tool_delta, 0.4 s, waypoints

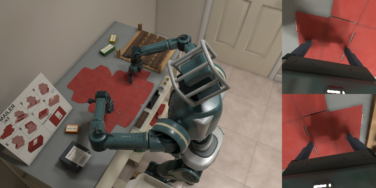R -43 1345 1198, -5 100 -6, 46 8 88, 110. L -212 1347 877, 2 100 5, 48 -5 88, 110. Base. Camera 1365, 0 79 61, 100 0 0

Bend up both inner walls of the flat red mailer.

R491475507500499506501 L509475504500499506501 B500500500
